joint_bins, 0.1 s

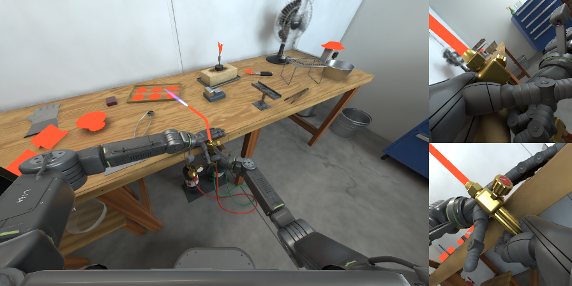R joints 18 9 -26 74 114 -51 -13, 486 57 731, -34 94 1, 93 34 12, 0, tips 20 54 91, 17 37 54, 4 35 55, -9 31 50, -18 30 47. L joints 67 40 -90 97 55 -19 18, 552 14 736, 22 -32 -92, -55 74 -39, 81, tips 92 12 55, 22 -121 81, 4 -130 85, -15 -122 81, -33 -103 72. Torso joints 572. Base. Head 0 49. Camera 129 -3 1240, 66 0 -75, 0 -100 0

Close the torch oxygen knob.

128 128 128 128 128 128 128 0 128 128 128 128 128 128 128 128 128 128 128 128 128 128 128 128 128 127 128 129 129 127 255 128 128 128 128 128 128 128 128 128 128 128 128 128 128 128 128 128 128 128 128 128
